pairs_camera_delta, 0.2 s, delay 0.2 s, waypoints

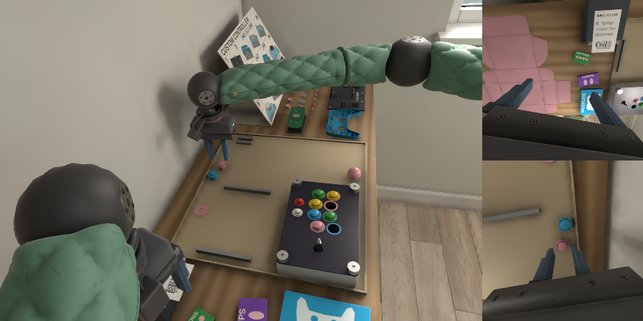R -63 -15 936, 12 75 65, -97 -4 23, 32. L -111 203 407, 12 75 65, 52 -60 60, 110. Base. Camera 1447, -11 -75 -65

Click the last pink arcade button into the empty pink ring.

R: position x=+1 y=+8 z=+6 rotation rx=+0.9 ry=+5.7 rz=+4.8 | L: position x=+0 y=+0 z=+0 rotation rx=+0.0 ry=+0.0 rz=+0.0 | base forward=+0 left=+0 turn_left=+0.0
